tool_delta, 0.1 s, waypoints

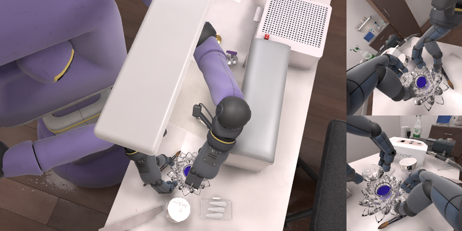R -5 880 173, 56 82 11, 1 12 -99, 38, tips 17 14 105, 26 67 106, 7 67 106. L 67 823 170, -3 100 -5, 45 5 89, 39, tips 17 -12 106, 26 -66 106, 7 -66 106. Camera 916, 0 93 36, 100 0 0

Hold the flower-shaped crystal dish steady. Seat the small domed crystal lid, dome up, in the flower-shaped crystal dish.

R500500501500500500485t500503500i500498500m500499500 L500500500500500499485t500494499i500504499m500501500
